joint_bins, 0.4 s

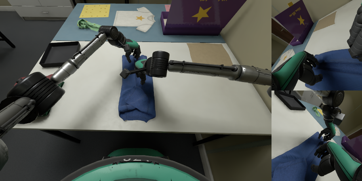R joints 75 39 -89 116 33 -69 68, 467 -23 861, 3 0 -100, 95 30 3, 31, tips 15 24 125, 21 70 126, 4 70 125, -13 71 122, -28 72 109. L joints 60 14 -49 61 60 -58 -24, 633 14 836, 2 -3 -100, -61 79 -4, 32, tips 15 -23 125, 21 -70 125, 4 -70 125, -12 -71 122, -28 -73 109. Torso joints 257. Base. Head 0 51. Camera 122 0 1296, 54 0 -84, 0 -100 0

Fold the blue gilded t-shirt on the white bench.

137 135 132 92 170 173 58 83 128 128 128 128 128 128 128 128 128 128 128 128 128 128 128 130 133 130 126 126 129 136 84 128 128 128 128 128 128 128 128 128 128 128 128 128 128 128 128 128 128 128 128 128
